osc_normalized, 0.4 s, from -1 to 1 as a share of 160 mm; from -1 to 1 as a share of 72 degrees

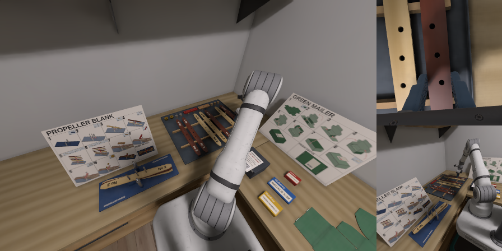R 481 -493 32, 24 2 -97, 5 -100 0, 33. Base. Camera -2 117 660, 64 -28 -71, -40 -92 0

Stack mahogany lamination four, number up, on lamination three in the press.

[-0.016, 0.090, 0.187, 0.001, 0.001, -0.021, 1.00, 0.000, 0.000, 0.000]
